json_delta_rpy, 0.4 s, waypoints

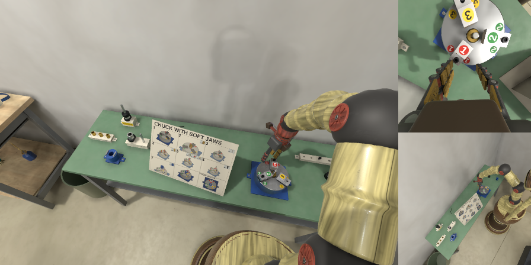R 550 -48 116, 0 0 -100, -65 76 0, 57. Base. Camera 52 207 922, 57 12 -81, 21 -98 0

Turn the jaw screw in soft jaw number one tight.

{"arm": {"position": {"x": -33.1, "y": -17.4, "z": 1.0}, "rotation": {"roll": 0.2, "pitch": -0.4, "yaw": 0.0}}, "base": {"forward": 0.3, "left": 0.0, "turn_left": 0.0}}
